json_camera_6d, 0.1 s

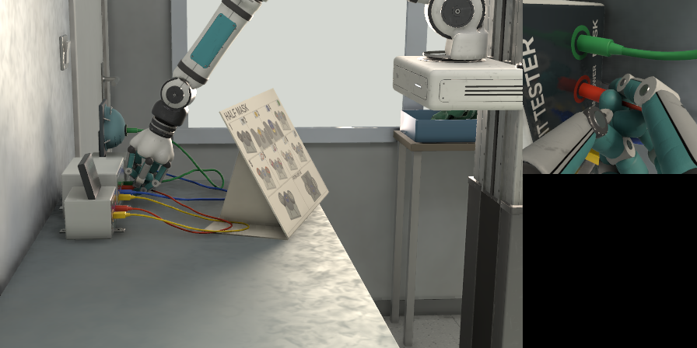R -296 35 1997, -43 87 24, 61 48 -63, 16, tips 0 32 91, 11 -2 147, 2 7 144, 6 -8 130, 18 4 106. Base. Camera 515, 1 -98 -22
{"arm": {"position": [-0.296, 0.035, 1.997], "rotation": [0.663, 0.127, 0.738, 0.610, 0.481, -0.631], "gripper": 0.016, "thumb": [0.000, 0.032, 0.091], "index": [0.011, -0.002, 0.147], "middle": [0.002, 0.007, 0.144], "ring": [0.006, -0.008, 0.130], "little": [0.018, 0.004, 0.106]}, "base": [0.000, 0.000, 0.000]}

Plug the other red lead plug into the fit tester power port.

{"arm": {"position": [-0.295, 0.035, 1.997], "rotation": [0.663, 0.126, 0.738, 0.610, 0.480, -0.630], "gripper": 0.001, "thumb": [0.000, 0.027, 0.099], "index": [0.011, -0.004, 0.146], "middle": [0.003, 0.006, 0.143], "ring": [0.007, -0.010, 0.127], "little": [0.022, 0.007, 0.097]}, "base": [0.000, 0.000, 0.000]}
